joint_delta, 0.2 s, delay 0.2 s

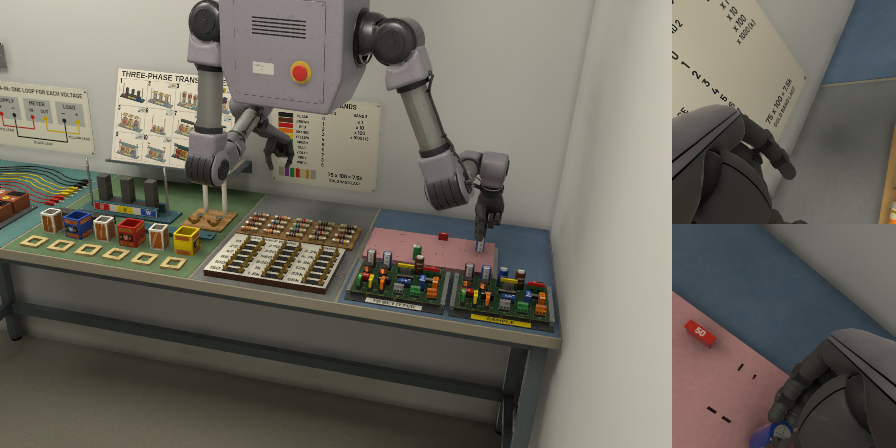R joints -5 24 93 25 -75 -5, 368 -415 39, -40 -4 -92, 91 10 -40, 15, tips 12 23 125, 21 51 121, 5 56 121, -12 43 55, -28 41 51. L joints -13 2 128 22 -83 -31, 368 217 156, 0 0 -100, -82 57 0, 22, tips 15 -21 124, 23 -72 125, 5 -44 74, -11 -40 66, -27 -38 59. Torso joints 608. Base. Camera -1352 -596 844, 85 31 -42, 35 -94 3

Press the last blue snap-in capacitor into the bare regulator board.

R433541554534574524485t509550476i499486493m500486493r500500500l500500500 L499495500497500497501t500501500i499501500m500500500r500500500l500500500 B500500500
